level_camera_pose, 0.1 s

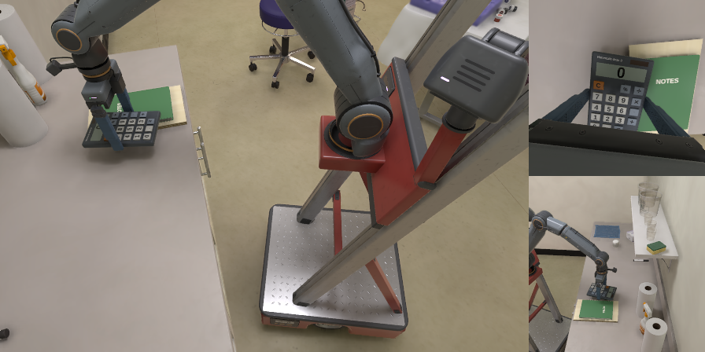R -382 633 648, 0 100 -1, -3 1 100, 124. Camera 698, -1 80 61, 100 1 0
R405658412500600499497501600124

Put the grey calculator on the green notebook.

R404658425500600500490500599114
